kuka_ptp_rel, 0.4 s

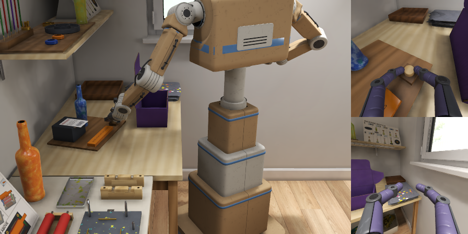R joints -14 57 -41 116 26 14 126, 377 -227 302, 82 57 2, 57 -82 0, 28, tips 0 -23 146, 0 22 147. L joints -18 36 0 63 -15 20 116, 345 494 42, 84 -13 -52, -15 -99 0, 19, tips 0 17 146, 0 -18 146. Torso joints 635. Base. Camera -1385 1072 833, 81 -44 -40, -48 -88 -1

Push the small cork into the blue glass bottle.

L: PTP_REL {A1 -1.64, A2 0.43, A3 1.16, A4 2.97, A5 -0.09, A6 -1.51, A7 0.80}
L: GRIP(3.3)
L: SET_thumb({thumb_x 0.0, thumb_y -1.5, thumb_z -0.6})
L: SET_index({index_x 0.0, index_y 2.0, index_z -1.1})
